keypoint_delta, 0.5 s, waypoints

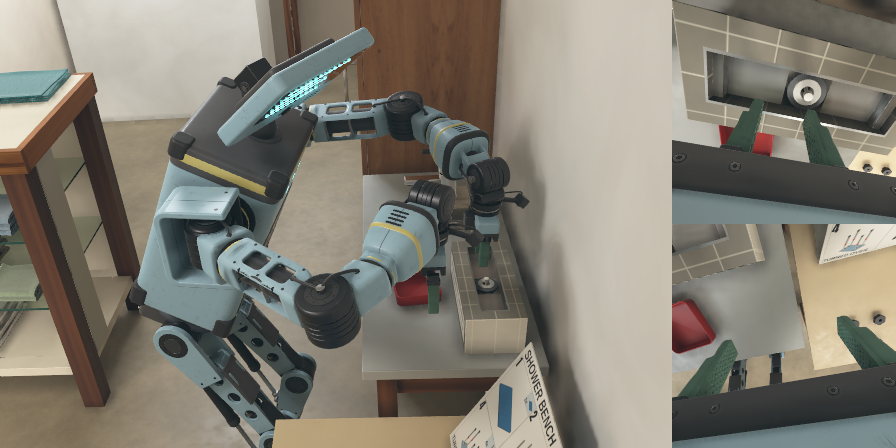R 133 886 1135, 0 100 0, -4 0 -100, 110. L 272 949 1331, -3 100 0, -4 0 -100, 44. Base. Camera 1087, -4 53 84, 100 7 0

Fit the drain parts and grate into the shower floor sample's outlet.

R500500501500500499501499499 L450506684502501469505500531 B500500500
